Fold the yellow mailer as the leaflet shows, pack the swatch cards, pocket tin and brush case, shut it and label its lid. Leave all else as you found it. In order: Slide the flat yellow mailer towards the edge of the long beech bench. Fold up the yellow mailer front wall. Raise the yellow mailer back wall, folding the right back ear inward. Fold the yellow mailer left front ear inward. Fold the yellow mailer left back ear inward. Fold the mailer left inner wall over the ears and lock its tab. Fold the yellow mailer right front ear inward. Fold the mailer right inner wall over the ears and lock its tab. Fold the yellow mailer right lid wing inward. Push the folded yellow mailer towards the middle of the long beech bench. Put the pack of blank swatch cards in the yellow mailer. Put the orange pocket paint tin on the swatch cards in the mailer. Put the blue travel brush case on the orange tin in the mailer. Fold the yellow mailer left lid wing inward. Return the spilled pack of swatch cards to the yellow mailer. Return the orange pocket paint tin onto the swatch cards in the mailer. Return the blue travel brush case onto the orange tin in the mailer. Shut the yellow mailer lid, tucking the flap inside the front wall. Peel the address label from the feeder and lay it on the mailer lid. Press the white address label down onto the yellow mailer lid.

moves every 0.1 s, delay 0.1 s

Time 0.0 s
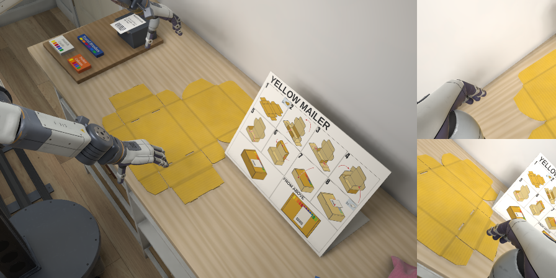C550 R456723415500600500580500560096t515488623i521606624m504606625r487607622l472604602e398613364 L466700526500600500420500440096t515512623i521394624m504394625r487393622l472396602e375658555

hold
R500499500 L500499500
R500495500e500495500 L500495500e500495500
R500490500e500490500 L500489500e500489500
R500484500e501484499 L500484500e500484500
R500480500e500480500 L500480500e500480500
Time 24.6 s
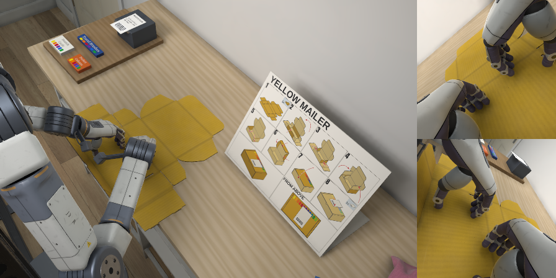C550 R451746438497600508483492598046t515517625i521577626m504577625r488577622l473580609e445694332 L425752453501600499423500436063t515492624i521415625m504414625r488413622l472411609e323703454

R537481476518494508500t501503500i500498500m500499500e517471468 L496513500501500502500
R538488476518494507500t500499500e501485478 L495513499503500499500i500499500
R538492476518493507500i500502500e488499489 L495512499505500495500t499503501m500499502
R536496477520491506500i500501500e486508501 L494512499507501493500
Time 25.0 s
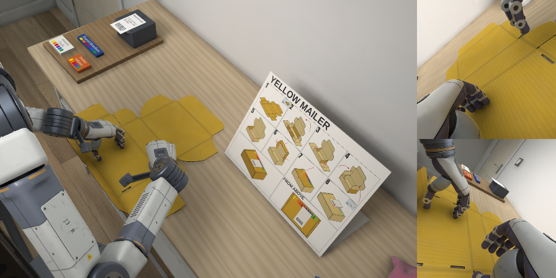C550 R465738429486594532478466591040t515520624i521574625m504576625r488576622l473578609e452684320 L425752453504600502423504436063t515492624i521415626m504414625r488413622l472411609e323703454

R535500478523489504500 L494512499508500491500
R531506485525488500500 L494513499509500490500m499498501
R523511496525487494500 L495514499509500490500t498503500
R514516506523488489500 L495514500509500490500
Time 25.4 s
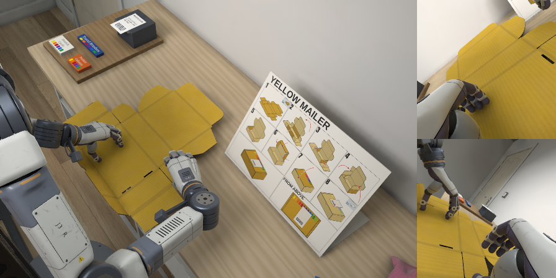C550 R478738422476579557467438571042t515519624i521575625m504576625r488576622l473578609e447689324 L424751452518598512425522437063t515492625i521414626m504414625r488413622l472411609e317701453

R510519511522488486500 L496514500509500490500t499504500
R504516514517491489500 L497514501507500492500
R496509517509495494500 L498514502m500498502
R489504518 Lt499505500i500501500
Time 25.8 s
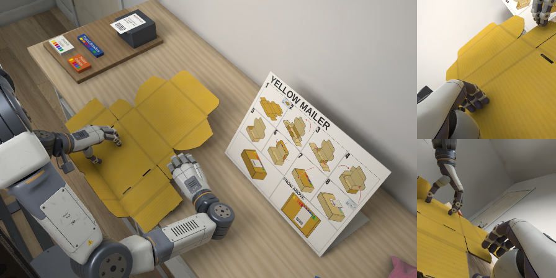C550 R480744427478563574448428546042t515519624i521575625m504576625r488576622l473578609e449695339 L423751451531593522429538440063t515491625i521413625m504414625r488413622l472411609e313699451

R487501519 Lt499506500
R491501515 Lt499507499
hold
R500502503 Lt499508499m500500501
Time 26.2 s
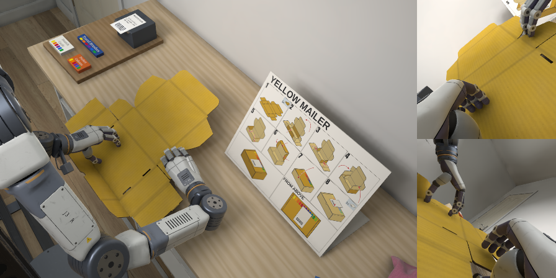C550 R476744433478563574446429545042t515519624i521575625m504576625r488576622l473578609e447697342 L423751451531593522429538440062t515490624i521414625m504413626r488413622l472411609e313699451

Lt499509500
Lt499509500
Lm500500501
Lt499509500
R503501502 Lt499510500
R503502503 Lm500500501
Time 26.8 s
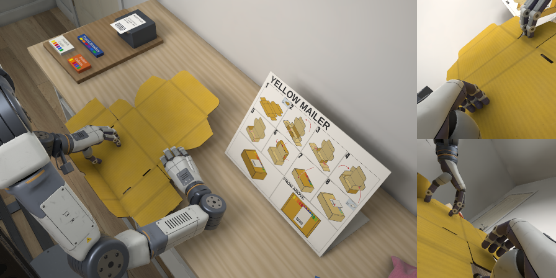C550 R475744433478563574447429545042t515519624i521575625m504576625r488576622l473578609e447697342 L423751451531593522429538440063t515491624i521414625m504413625r488413622l472411609e313699451

hold
Lt499511500m500500501
R502501501 Lm500500501
hold
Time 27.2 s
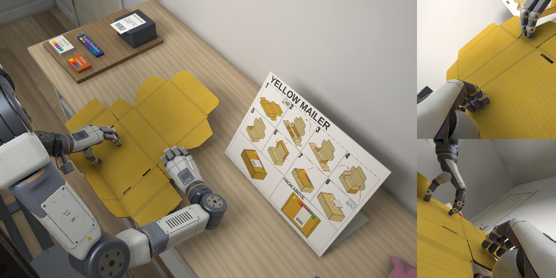C550 R476744434478563574447429545042t515519624i521575625m504576625r488576622l473578609e447697342 L423751451531592522429538440063t515491624i521414625m504413625r488413622l472411609e313699451

Rt500504500i500497500m500496500r500496500l500497500
R502496500495499502500t500505500i500495500m500495500r500495500l500496500 L501514504497500506500t499511499
R502490499490498504500t500505500i500495500m500495500r500495500l500496500 L502514505493500512500t499512499
R502491503482497506500t500504500i500495500m500495500r500495500l500496500e517489489 L503514506490500515500e513506505
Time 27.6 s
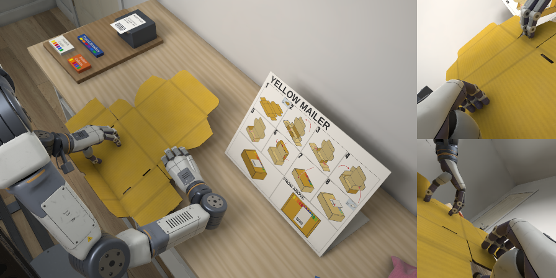C550 R476744433477565573447429547037t515521624i521573625m504573625r488573622l473576609e448697342 L423751451529593521428536440063t515491625i521414625m504414625r488413622l472411609e313699451

R502496509474497506500t500499500i500495500m500495500r500495500l500496500 L502514505489500516500t498512499i500499500e516507507
R501499516468497503500i500495500m500495500r500495500l500496500 L501515505489500517500i500499500
R499501519465496500500i500495500m500495500r500495500l500495500 L500515504489501517500m500499502
R496501519467496498500i500495500m500495500r500495500l500495500 L499515502492501512500i500498500
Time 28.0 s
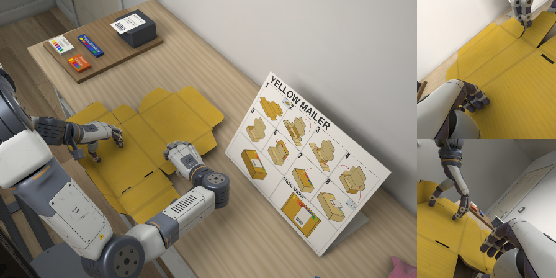C550 R476742435470583546449445566030t515522625i521566625m504567625r488567622l473571609e457692340 L425752452510599506424512436065t515494624i521415625m504415625r488413622l472411609e320702452

R495501518471496496500i500495500m500495500r500495500l500495500 Lm500498502
R493499516476496494500i500495500m500495500r500495500l500495500 L495514499499500503500
R492498514480496492500i500495500m500495500r500495500l500495500 Lt501492501i500502500m500499501
R493498511484497492500i500495500m500495500r500494500l500495500 Lt501482500i500508500m500502500
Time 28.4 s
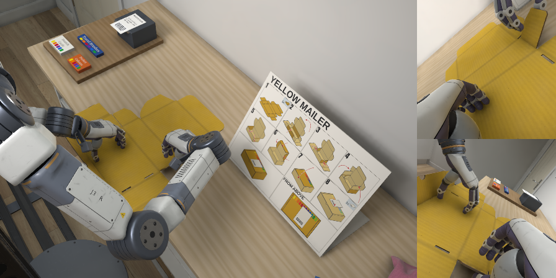C550 R473743440474596506442479579026t515520625i521561626m504561626r488561622l472565609e468687350 L425752453501600500423501436072t514501624i521413625m504415625r488413622l472411609e323703453

R495499509487497493500i500494500m500495500r500494500l500494500 Lt502472499i499513500m500505500
R498500505492498496500i500494500m500494500r500494500l500494500 Lt502468498i499516499m500507500
R500500501498499498500i500494500m500494500r500495500l500494500 Lt502473498i500514499m500506500
R497499495505500493500t500509499i500498499m500499499r500496500l500494500 Lt502482499i500509500m500501500
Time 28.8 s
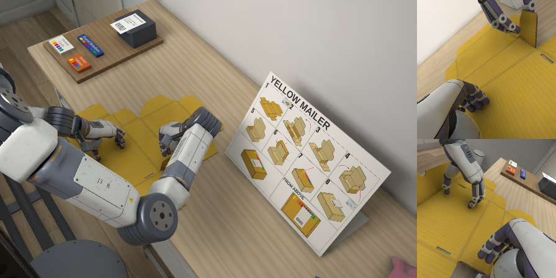C550 R471742443484598487438500578019t515520625i521554626m504554626r488554622l472558609e471685357 L425752452501600499423500436060t514491624i521415625m504418625r488413622l472411609e323703453

R491497491512500484500t501517497i499495497m500499498 Lt501492499i500502500m500498500
R486497488516500479500t502525493i499491494m500498497 Lt501499501i500499501m500497501
R484498488518500478500t503524492i499491494m500496497 Lt501503501i500497501m500496501
R484500488518500478500t502519493i499492496m500495498r500498500l500498500 Lt501505501i500496501m500496501
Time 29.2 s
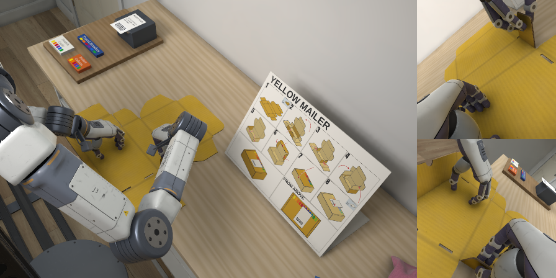C550 R469741440503600501438501578002t515533623i520547624m504551624r488550622l472552610e468685344 L425752452501600499423500436047t515482624i521420625m504419624r488413622l472411609e323703453

R483502488518500478500t503516495i499487495m500494499r500497500l500497500 Lt501507500
R483504487516500480500i499486495r500496499 Lt500507500i500495500
R482506486514500482500t504518494i500485494m501493498r501495497 Lt500508500m500496500
R482509486509500487500t504520493m501493498r501495498 Lm500496501
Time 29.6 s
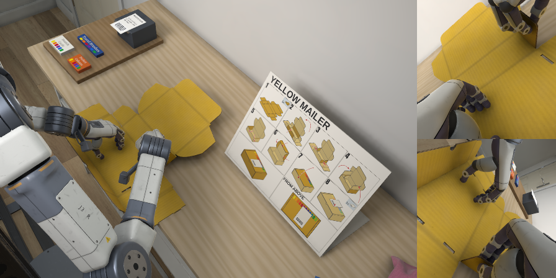C550 R464740437532591526438500579000t514535622i520548624m504548624r487549623l472550610e459684327 L425752453501600499423500436048t515483623i521421625m504418625r488413622l472411609e323703453

R482512486505500493500t504522492r501497499 Li500494501
R484514490501503498500t505523492r500499500 Lt500508501i500494501
R485515493499508501500 Lt500509501
R485516500498516502500
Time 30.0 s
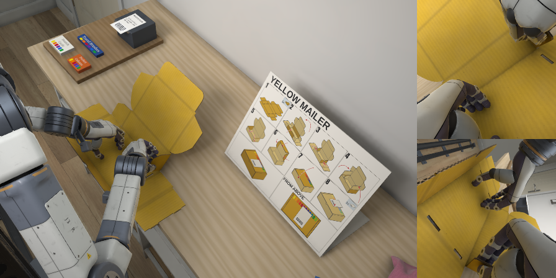C550 R458742432545582535439500579000t512533623i521546624m505547624r488547622l472549609e449684318 L425752453501600499423501436049t515483623i521421625m504418624r488413622l472411609e323703453

R486515505498524502500t508523491r501497498
R488514509498529502500
R491513510498530502500t509524491i499489495m500494497l501498499e407525534
R495513506498522502500e431514529 Li500493500
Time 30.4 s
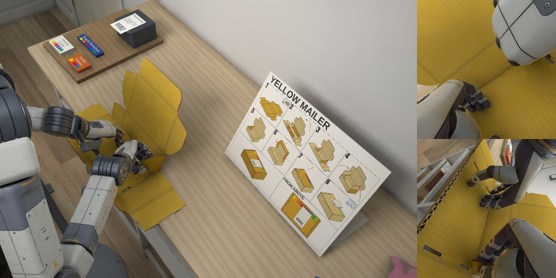C550 R453745434552583522463499593000t512533623i521545623m505547625r487549622l472550610e424695322 L425752452501600499423501436049t515483623i521421625m504418625r488413622l472411609e323703453

R497513500
Rt511524491i501491496r500497499l499497499
hold
hold
